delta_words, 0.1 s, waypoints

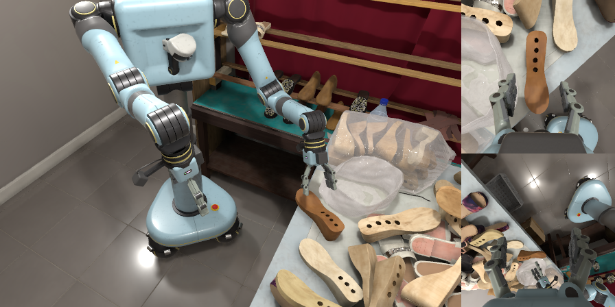R -93 583 495, 12 99 7, -53 0 85, 104. L 293 779 687, 15 87 -47, -95 0 -31, 78. Camera 895, 0 67 74, 100 0 0

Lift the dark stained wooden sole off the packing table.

R down 1 near 1 L right 4 down 22 near 6 tipaway 0
